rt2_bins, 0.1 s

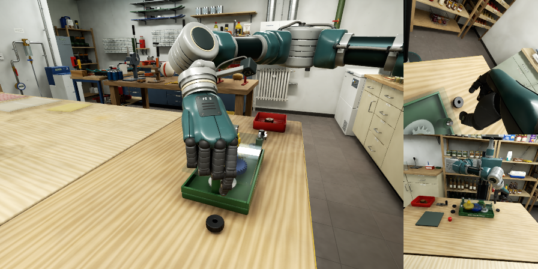R 474 45 93, 1 0 -100, -61 79 -1, 27, tips 15 18 124, 16 76 125, 6 44 74, -10 40 66, -21 39 60. Base. Camera 383 331 290, 35 -86 -37, -93 -38 -1

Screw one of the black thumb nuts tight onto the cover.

0 128 132 118 128 128 145 184 128 128 128 128 128 128 128 128 128 128 128 128 128 128 128 128 128 128
